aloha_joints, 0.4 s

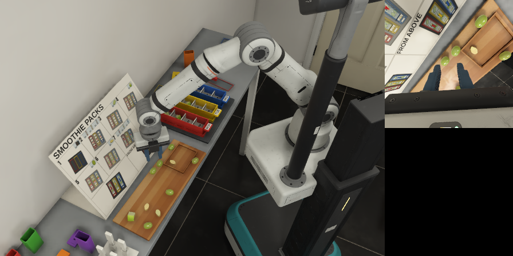R joints -79 36 93 0 51 86, 168 568 945, 0 0 -100, -11 -99 0, 31. Torso joints 505. Base. Camera -616 748 2003, 61 -25 -75, -38 -92 0
[-1.384, 0.636, 1.620, -0.003, 0.887, 1.497, 0.29, 0.505, 0.000, 0.000, 0.000]

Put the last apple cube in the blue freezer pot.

[-1.521, 0.771, 1.369, 0.006, 1.004, 1.848, 0.29, 0.505, 0.000, 0.000, 0.000]
